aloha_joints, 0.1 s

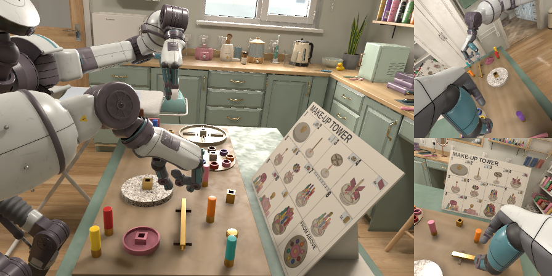R joints 123 59 -76 118 75 -64 60, 730 -144 963, -5 34 -94, 99 14 0, 15, tips 21 32 153, 23 82 154, 8 54 93. L joints 133 73 -70 123 114 -74 -11, 566 230 1063, -1 0 -100, -41 91 0, 19, tips 22 -28 153, 23 -81 154, 8 -54 92. Torso joints 282. Camera 907 -739 1343, -19 90 -39, 97 23 7
[2.319, 1.267, -1.230, 2.155, 1.995, -1.292, -0.195, 0.16, 0.022, -0.028, 0.153, 0.023, -0.081, 0.154, 0.008, -0.054, 0.092, 2.142, 1.036, -1.328, 2.053, 1.309, -1.111, 1.042, 0.13, 0.021, 0.032, 0.153, 0.023, 0.082, 0.154, 0.008, 0.054, 0.093, 0.282]

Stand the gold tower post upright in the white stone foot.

[2.319, 1.268, -1.230, 2.154, 1.995, -1.292, -0.196, 0.13, 0.022, -0.035, 0.152, 0.023, -0.078, 0.153, 0.009, -0.054, 0.093, 2.080, 1.059, -1.323, 2.025, 1.326, -1.023, 0.988, 0.03, 0.021, 0.033, 0.153, 0.023, 0.081, 0.154, 0.009, 0.054, 0.093, 0.282]
